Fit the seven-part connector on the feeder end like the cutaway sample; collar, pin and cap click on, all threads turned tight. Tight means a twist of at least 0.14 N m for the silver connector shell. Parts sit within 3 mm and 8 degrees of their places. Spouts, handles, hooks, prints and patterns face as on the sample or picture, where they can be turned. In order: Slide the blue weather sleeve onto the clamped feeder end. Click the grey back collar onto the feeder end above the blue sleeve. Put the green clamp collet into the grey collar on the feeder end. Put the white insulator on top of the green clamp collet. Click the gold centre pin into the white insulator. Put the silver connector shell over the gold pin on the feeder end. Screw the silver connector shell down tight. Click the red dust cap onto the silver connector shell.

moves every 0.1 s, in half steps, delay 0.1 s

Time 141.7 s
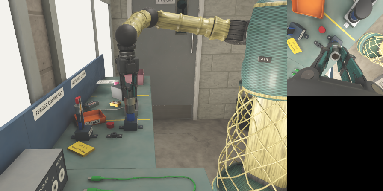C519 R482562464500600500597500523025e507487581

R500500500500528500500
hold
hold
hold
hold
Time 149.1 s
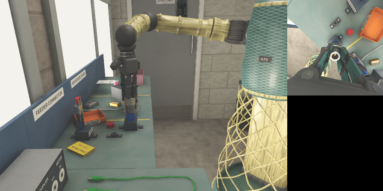C519 R482562464500600499465501593025e506492582

R501500499503604500500
R503500500501604501500e501492496
R503500500504602501500
R500500500503602500500
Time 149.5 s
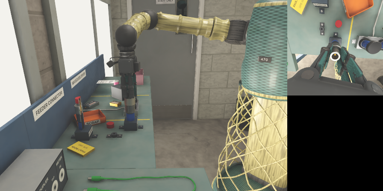C519 R482562464500600499541501591025e506490581

R501500499503602500500e501492496
R501500499503602500500
R501500499503596500500
R501500499503582500500e501494499
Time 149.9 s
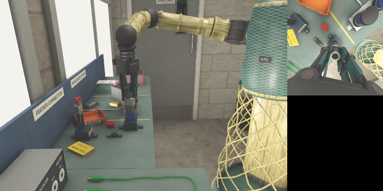C519 R482562464500600499592500538025e507487581

R500500500503560500500
R500500500500530500500
R501500501500508500500
hold
